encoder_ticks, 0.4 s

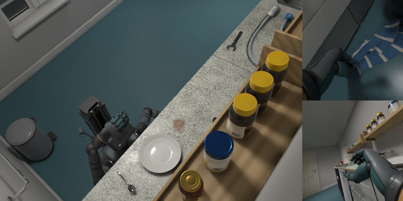R joints 148 19 -38 59 -73 56 -112, 161 27 994, -22 97 -13, 67 25 70, 45, tips 15 17 124, 21 77 125, 4 77 125, -13 77 122, -27 80 109. L joints 130 139 -141 97 95 -58 -75, 213 413 53, 1 -1 -100, -82 57 -1, 0, tips 14 -44 121, 22 -48 125, 4 -47 124, -12 -50 121, -28 -52 109. Torso joints 27. Camera 866 -317 2136, -45 36 -82, 76 64 -14
3727,2265,1613,2724,1222,2689,779,45,15,17,124,21,77,125,4,77,125,-13,77,122,-27,80,109,3525,3631,438,3148,3130,1388,1196,0,14,-44,121,22,-48,125,4,-47,124,-12,-50,121,-28,-52,109,27

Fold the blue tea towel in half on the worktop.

3728,2264,1613,2722,1222,2690,779,45,15,17,124,21,77,125,4,77,125,-13,77,122,-27,80,109,3522,3628,433,3146,3135,1395,1194,0,14,-38,122,23,-50,125,3,-50,125,-13,-51,122,-28,-53,109,26
